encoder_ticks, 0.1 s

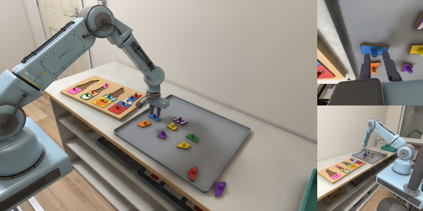R joints 0 55 -14 91 8 42 -47, 620 -82 41, 0 0 -100, 23 -97 0, 26. Torso joints 519. Base. Camera -6 -645 637, 64 54 -55, 66 -75 4
2044,2671,1894,3088,2137,2526,1511,26,519,0,0,2048

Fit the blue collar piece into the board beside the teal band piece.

2048,2684,1898,3085,2141,2515,1511,21,519,0,0,2048
